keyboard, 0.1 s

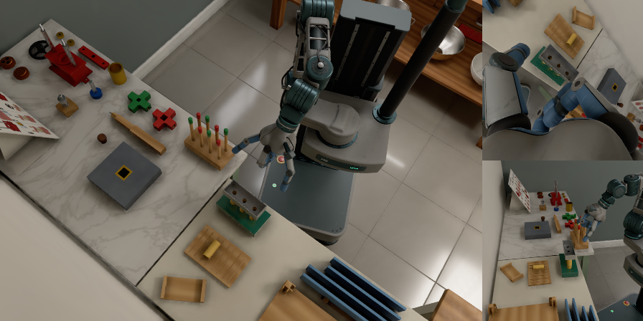R 94 1084 503, -36 83 -43, -76 1 65, 160, tips 0 -85 158, -23 0 95, 0 99 155, 17 0 123. Base. Camera 1335, 3 90 44, 100 -3 0

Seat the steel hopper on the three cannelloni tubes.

esc
